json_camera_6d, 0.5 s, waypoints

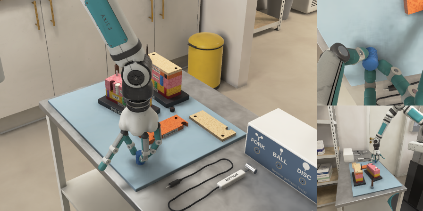R -50 127 1178, 0 84 54, 84 29 -46, 20, tips 0 -18 147, 112 -36 130, 11 15 147, -11 15 147, -113 -37 129. Base. Camera 793, 0 -84 -54
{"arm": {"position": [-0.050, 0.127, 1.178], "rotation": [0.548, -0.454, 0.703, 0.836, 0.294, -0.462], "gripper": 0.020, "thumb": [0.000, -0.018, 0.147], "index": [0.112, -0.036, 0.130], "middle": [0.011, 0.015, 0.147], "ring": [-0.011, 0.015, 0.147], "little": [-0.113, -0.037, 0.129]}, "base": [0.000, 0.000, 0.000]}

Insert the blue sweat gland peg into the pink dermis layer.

{"arm": {"position": [-0.050, 0.111, 1.173], "rotation": [0.563, -0.455, 0.690, 0.827, 0.302, -0.475], "gripper": 0.005, "thumb": [0.000, -0.009, 0.142], "index": [0.100, -0.032, 0.139], "middle": [0.007, 0.010, 0.143], "ring": [-0.006, 0.008, 0.143], "little": [-0.101, -0.033, 0.140]}, "base": [0.000, 0.000, 0.000]}
